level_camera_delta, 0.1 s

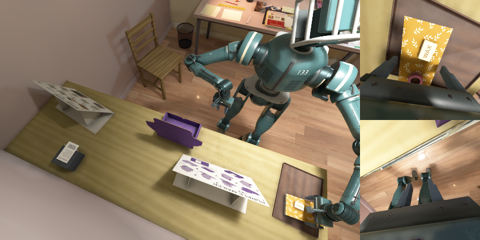R 248 878 516, 12 99 -9, -83 15 54, 39. L 637 952 -39, 0 100 0, 33 0 94, 110. Base. Camera 1007, -2 89 45, 100 2 0

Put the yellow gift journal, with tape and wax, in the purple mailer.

R500500500 L500515499500500500500 B500500500
